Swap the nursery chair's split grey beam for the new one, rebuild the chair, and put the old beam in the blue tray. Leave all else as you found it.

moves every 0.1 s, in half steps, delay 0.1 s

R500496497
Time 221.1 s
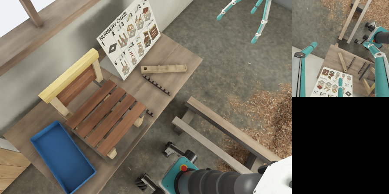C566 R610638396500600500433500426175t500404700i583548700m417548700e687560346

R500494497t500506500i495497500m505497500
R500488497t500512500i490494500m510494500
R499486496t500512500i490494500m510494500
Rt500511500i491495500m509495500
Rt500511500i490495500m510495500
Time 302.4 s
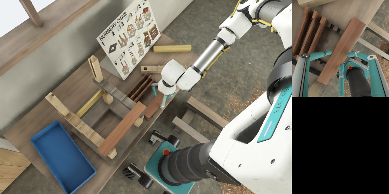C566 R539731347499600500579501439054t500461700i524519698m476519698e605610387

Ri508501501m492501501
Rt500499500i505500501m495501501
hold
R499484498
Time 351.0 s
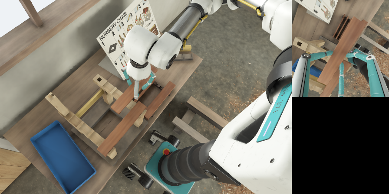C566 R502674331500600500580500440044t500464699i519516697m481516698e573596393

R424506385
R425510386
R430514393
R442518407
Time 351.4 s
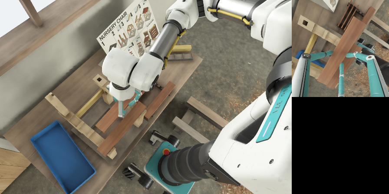C566 R488676311500600500580500440044t500464699i519516697m481516698e547603379

R459524431
R476530458
R491528480
hold
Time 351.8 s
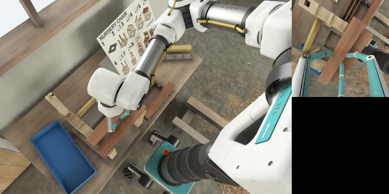C566 R482680302500600500580500440044t500464699i519516697m481516698e541606373

hold
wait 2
R499498498
R498502501
R497506502
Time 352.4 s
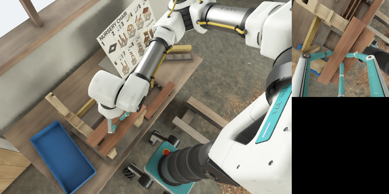C566 R482681302500600500580500440044t500464699i519516697m481516698e541607372

R498510504
R498510501
R500510500
R499510498
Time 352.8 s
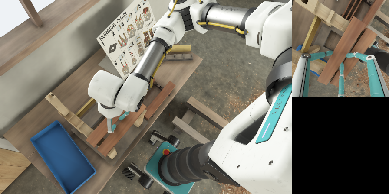C566 R482683303500600500580500440044t500464699i519516697m481516698e541608372

R500512497
R500512497
R500510497
hold
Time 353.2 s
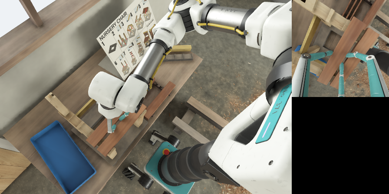C566 R482685303500600500580500440044t500464699i519516697m481516698e541609372

R500502497
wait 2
R499498498t500510498i497494499m503495499
R497496500t500503500i499498500m501498500
Rt500499500i501500500m499500500
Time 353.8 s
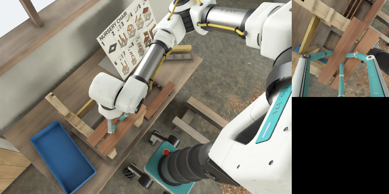C566 R482686303500600500580500440045t500464699i519517697m481516698e542609372

Rt500498500i501500500m499500500
Rt500498500i502501500m498501500
Rt500498500i503501500m497501500
Rt500497500i505502500m495502500
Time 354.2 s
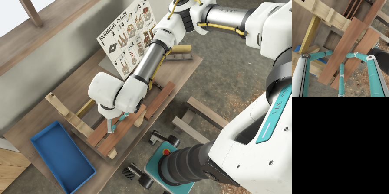C566 R481686303500600500580500440047t500462700i519518698m481517698e541609372

Rt500499500i505502500m494502500
Rt500501500i506501500
Rt500502500m494501501
Ri506501501m494501501
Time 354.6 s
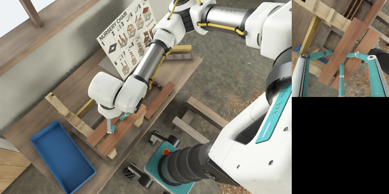C566 R481686303500600500580500440051t500461700i522519697m479519697e541609372

Rm494501501
Ri505501501m494502501
Ri505501501
Rm494502501
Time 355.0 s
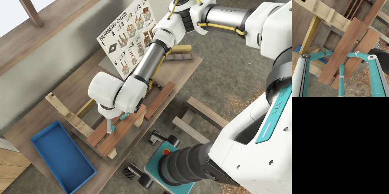C566 R481686303500600500580500440053t500462700i524519697m477519697e541609372

hold
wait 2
Ri504501501
R500496497
R503482500m496502501
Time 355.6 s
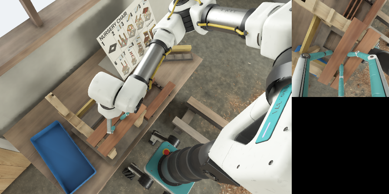C566 R481686303500600500580500440054t500462700i525519698m475519698e541609372

R510466508t500499500i505502501m494503501
R528454529t500498500i512504501m488504501
R547454553i512502501m488503501
R564458577502502499500i505500501m495500501
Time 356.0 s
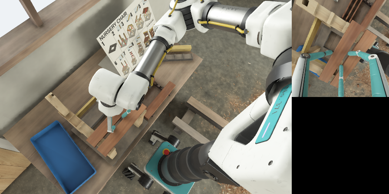C566 R484681306500600500580500440067t500461700i533522699m466522699e545605376

R577464592i499498500m501498500
R586472601
R590482603
R593500601
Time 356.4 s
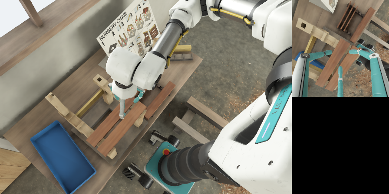C566 R496675322499600500579501439068t500460700i535520699m465521699e563600388

R594520595
R590548583
R587572568
R578594553
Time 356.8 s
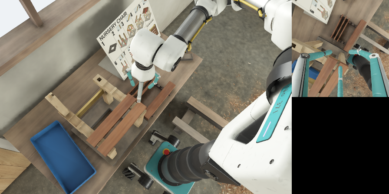C566 R510678336500600500579500439068t500460700i535520699m465520699e579597394

R575610538
R572618525
R570620519
R569622515
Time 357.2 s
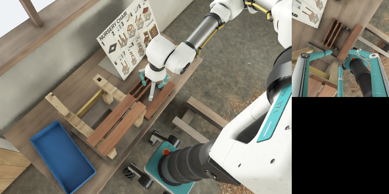C566 R524698344500600500579500439068t500460700i535520699m465520699e597601392

R567622512e547524484
R563616510501502502500
R552606508
R537586504
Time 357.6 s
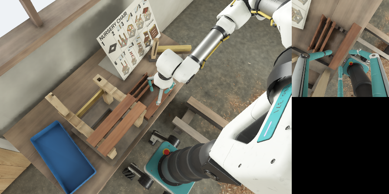C566 R533716346500600501579500439068t500460700i535520699m465520699e602604390

R520564501
R509538499500500500500
hold
hold
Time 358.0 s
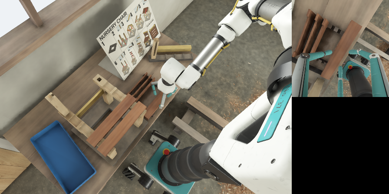C566 R538728347500600501579500438068t500460700i535520699m465520699e604608388

hold
hold
R499508498
R499518498
R499526498498498501500
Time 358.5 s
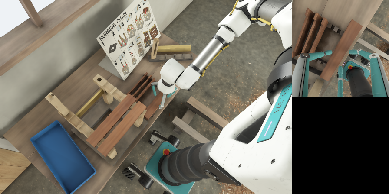C566 R538729347500600501579500438068t500460700i535520699m465520699e604609388

R500526500
R500518500
hold
hold
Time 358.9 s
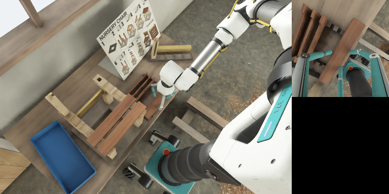C566 R538734347500600500579500439068t500460700i535520699m465520699e603611387

Rt500503500i498499500m502499500
Rt500508500i493496500m507496500
Rt500512500i490494500m510494500
Rt500505500i490494500m510494500
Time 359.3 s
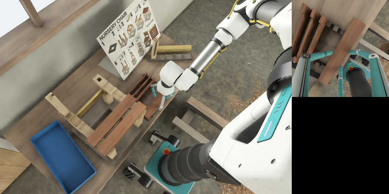C566 R538734347500600500579500439057t500465700i530519699m470519699e603611387

Rt500504499i499497500m501497500
Rt500509497i496494498m504494498
Rt500514496i493491497m507492497
Rt500513497m507491497
Rt500511498i494491498
Ri494490498m505490498
